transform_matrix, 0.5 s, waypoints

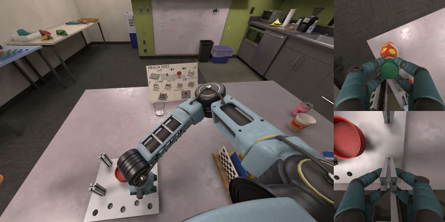R 275 -8 873, 0 0 -100, -34 -94 0, 17, tips 19 -18 131, 19 16 131, -19 6 127, -19 -6 127. L 491 471 1146, 0 0 -100, 74 -67 0, 16, tips 19 16 130, 19 -16 130, -19 -13 130, -19 12 130. Base. Camera 128 -32 1421, 64 -31 -71, -43 -90 0
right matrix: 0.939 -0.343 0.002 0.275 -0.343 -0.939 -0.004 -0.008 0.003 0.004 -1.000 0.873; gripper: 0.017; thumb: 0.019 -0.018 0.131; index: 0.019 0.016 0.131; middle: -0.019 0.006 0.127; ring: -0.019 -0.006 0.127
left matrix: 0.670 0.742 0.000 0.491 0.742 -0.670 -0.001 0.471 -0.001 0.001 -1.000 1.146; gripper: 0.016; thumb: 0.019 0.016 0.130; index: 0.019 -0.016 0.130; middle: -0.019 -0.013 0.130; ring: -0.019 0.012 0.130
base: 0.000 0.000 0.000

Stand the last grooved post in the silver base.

right matrix: 0.939 -0.343 0.003 0.275 -0.343 -0.939 -0.004 -0.008 0.005 0.003 -1.000 0.859; gripper: 0.002; thumb: 0.019 -0.006 0.127; index: 0.019 -0.004 0.122; middle: -0.019 -0.003 0.123; ring: -0.019 0.003 0.123
left matrix: 0.670 0.742 0.000 0.491 0.742 -0.670 -0.001 0.471 -0.001 0.001 -1.000 1.148; gripper: 0.000; thumb: 0.017 -0.009 0.117; index: 0.025 0.020 0.105; middle: -0.012 0.015 0.113; ring: -0.012 -0.017 0.112
